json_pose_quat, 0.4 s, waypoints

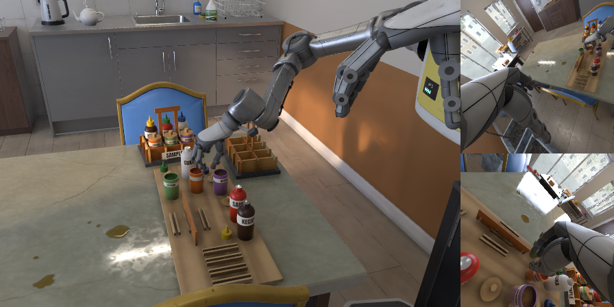R 666 -240 152, 8 -14 -99, 98 19 5, 17, tips 16 34 135, 26 67 135, 7 67 135, -11 44 71. L 454 400 589, 0 0 -100, -91 42 0, 104, tips 9 10 133, 25 -112 135, 7 -113 135, -11 -113 131. Base. Camera 694 829 763, -8 -88 -47, -100 8 1
{"right": {"position": [0.666, -0.240, 0.152], "rotation": [0.074, 0.635, 0.769, -0.028], "gripper": 0.017, "thumb": [0.016, 0.034, 0.135], "index": [0.026, 0.067, 0.135], "middle": [0.007, 0.067, 0.135], "ring": [-0.011, 0.044, 0.071]}, "left": {"position": [0.454, 0.400, 0.589], "rotation": [0.001, 0.539, -0.842, 0.000], "gripper": 0.104, "thumb": [0.009, 0.010, 0.133], "index": [0.025, -0.112, 0.135], "middle": [0.007, -0.113, 0.135], "ring": [-0.011, -0.113, 0.131]}, "base": [0.000, 0.000, 0.000]}

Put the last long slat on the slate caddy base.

{"right": {"position": [0.725, -0.142, 0.089], "rotation": [0.094, 0.633, 0.767, -0.049], "index": [0.026, 0.068, 0.135], "middle": [0.007, 0.068, 0.135], "ring": [-0.011, 0.043, 0.070]}, "left": {"position": [0.454, 0.401, 0.589], "rotation": [0.001, 0.539, -0.842, 0.001]}}
